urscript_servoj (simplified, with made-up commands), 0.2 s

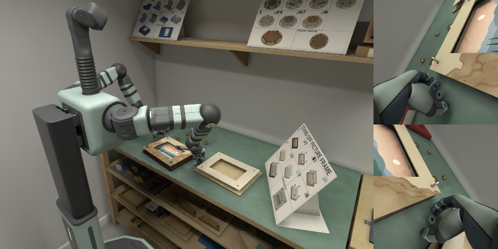R joints 100 44 37 110 13 31 -57, 486 -203 872, 1 0 -100, 96 27 1, 40, tips 13 10 104, 20 63 105, 5 62 105, -8 34 55. L joints 109 14 15 104 -3 26 -39, 507 140 872, 1 1 -100, -91 41 0, 35, tips 13 -16 104, 20 -64 105, 5 -62 105, -8 -34 54. Torso joints 826. Base. Camera -343 -886 1617, 66 61 -43, 68 -74 -1
right: servoj([1.7389, 0.7671, 0.6456, 1.9169, 0.2211, 0.5450, -1.0013])
right: rq_move(129)
right: set_thumb([0.013, 0.010, 0.104])
right: set_index([0.020, 0.063, 0.105])
right: set_middle([0.005, 0.062, 0.105])
right: set_ring([-0.008, 0.034, 0.055])
left: servoj([1.8944, 0.2492, 0.2687, 1.8197, -0.0438, 0.4574, -0.6761])
left: rq_move(145)
left: set_thumb([0.013, -0.016, 0.104])
left: set_index([0.020, -0.064, 0.105])
left: set_middle([0.005, -0.062, 0.105])
left: set_ring([-0.008, -0.034, 0.054])
set_torso([0.826])
set_base([0.000, 0.000, 0.0000])

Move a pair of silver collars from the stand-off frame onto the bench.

right: servoj([1.7375, 0.7668, 0.6457, 1.9156, 0.2202, 0.5442, -1.0017])
right: rq_move(159)
right: set_thumb([0.013, 0.020, 0.104])
right: set_index([0.019, 0.062, 0.105])
right: set_middle([0.005, 0.060, 0.105])
right: set_ring([-0.008, 0.034, 0.054])
left: servoj([1.8985, 0.2487, 0.2696, 1.8223, -0.0411, 0.4560, -0.6738])
left: rq_move(152)
left: set_thumb([0.013, -0.018, 0.104])
left: set_index([0.020, -0.063, 0.105])
left: set_ring([-0.008, -0.034, 0.056])
set_base([0.000, 0.000, -0.0001])
